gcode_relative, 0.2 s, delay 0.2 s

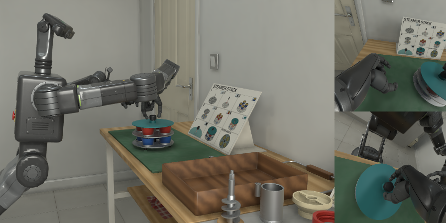R 493 -8 148, 13 -5 -99, -90 41 -14, 24, tips 15 20 124, 15 74 125, 6 43 74, -10 40 66, -22 39 59. L 466 236 162, 21 -66 -72, -95 -31 0, 33, tips 15 -14 124, 15 -80 125, 7 -43 74, -10 -40 66, -22 -39 59. Base. Camera -44 -1500 443, 37 91 -17, 93 -38 0

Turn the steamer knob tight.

T1 G91 G1 X0.6 Y-0.4 Z-0.2 A0.3 B0.1 C25.7 S23.1
